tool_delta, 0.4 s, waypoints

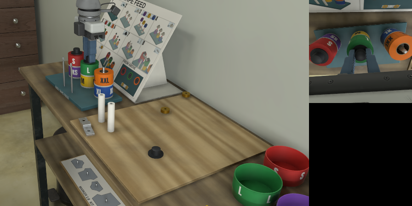R -179 389 1066, 0 100 0, 61 0 -79, 21. Camera 1319, 3 45 89, 100 -7 0

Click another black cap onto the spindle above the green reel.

R500500497500500500515
